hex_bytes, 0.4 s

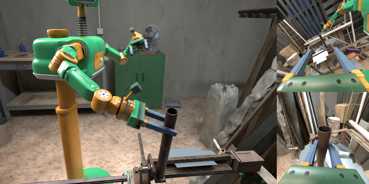R 109 294 467, 93 36 -1, -10 22 -97, 34. L 9 147 1028, 7 28 -96, -93 37 4, 80. Camera 554, 1 36 93, 100 -2 0

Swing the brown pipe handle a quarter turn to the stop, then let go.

7E060F79377484D61EFF680780D7F4800800800000
